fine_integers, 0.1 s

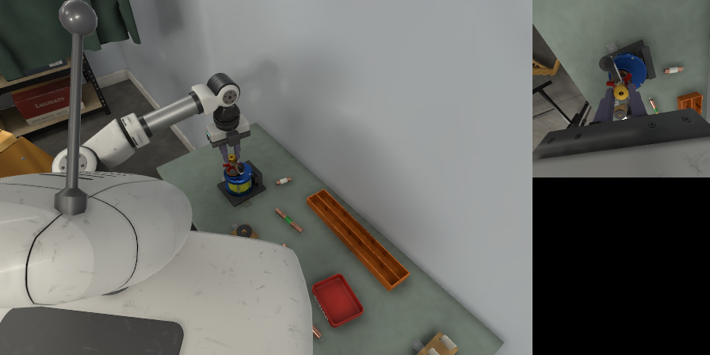R 700 0 161, 1 0 -100, 55 -84 0, 25. Camera 28 -186 826, 67 8 -74, 11 -99 -1
70016,-6,16052,-30092,-8973,-132,2459

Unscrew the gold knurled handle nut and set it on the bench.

69919,10,17252,-30169,-8711,-132,14
